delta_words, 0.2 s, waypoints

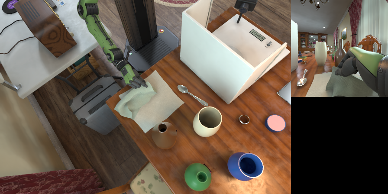R -123 887 416, 70 62 -36, 4 -54 -84, 0, tips 15 38 126, 17 52 126, 6 45 63, -10 43 56. Camera 983, -13 92 37, 99 14 0

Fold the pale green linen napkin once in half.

R right 11 down 22 away 24 tipnear 6 ccw 3 tipleft 5t501520493i503482493m500500500r500500500
